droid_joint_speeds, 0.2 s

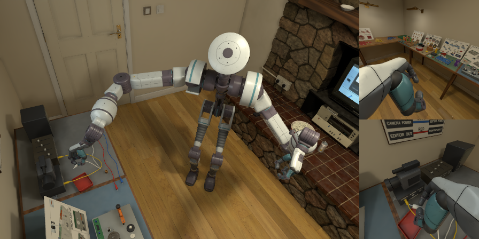R joints 96 71 -74 81 -129 72 -56, 798 -707 928, 47 14 -87, -12 -97 -22, 0, tips 25 42 133, 27 69 136, 9 55 79. L joints 42 44 25 125 67 -97 46, 602 408 1117, 16 -56 -82, -96 -27 0, 14, tips 24 -34 133, 26 -83 135, 8 -54 93. Torso joints 440. Base. Camera 1554 66 2218, -72 -16 -68, -29 96 7

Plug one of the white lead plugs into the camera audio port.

[-0.07, -0.08, 0.05, -0.12, 0.05, 0.21, 0.58, 1.00, 0.000, 0.000, 0.000, 0.000, 0.000, 0.000, 0.000, 0.000, 0.000, 0.00, 0.00, 0.00, 0.00, 0.00, 0.00, 0.00, 0.88, 0.000, 0.000, 0.000, 0.000, 0.000, 0.000, 0.000, 0.000, 0.000, 0.000, 0.000, 0.000, 0.00]
